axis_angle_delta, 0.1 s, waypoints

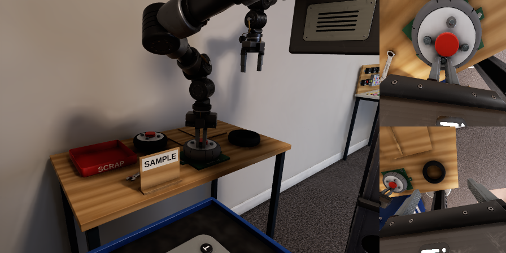R 441 -300 1170, 0 0 -100, -19 -98 0, 110. L 442 79 913, 0 0 -100, -88 -47 0, 13. Base. Camera -58 769 1255, 60 -74 -30, -78 -63 1

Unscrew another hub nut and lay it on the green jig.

right position: 0.0 0.0 0.0; rotation: 0.63 -0.60 -0.49 0.8
left position: 0.0 0.0 0.1; rotation: 0.00 0.00 1.00 29.4; gripper: 2.3
base: 0.0 0.0 0.0
